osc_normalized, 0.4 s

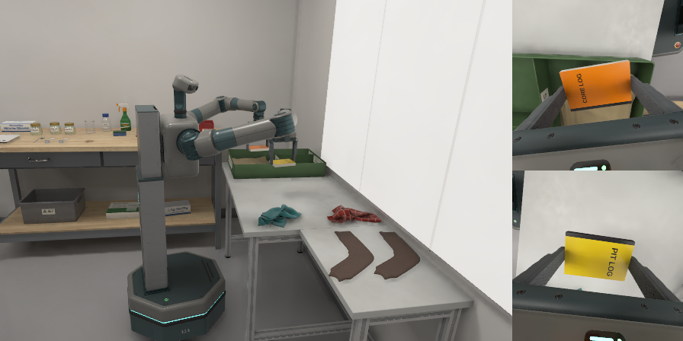R 584 -149 981, 1 1 -100, 100 0 1, 124. L 563 181 980, 0 1 -100, -100 0 0, 124. Base. Camera -250 -1839 1536, 35 88 -31, 93 -36 4

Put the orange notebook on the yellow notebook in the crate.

[0.010, 0.016, -0.004, -0.003, 0.003, 0.000, -0.75, 0.010, 0.015, -0.009, -0.003, 0.003, 0.000, -0.75, 0.392, 0.438, 0.152]
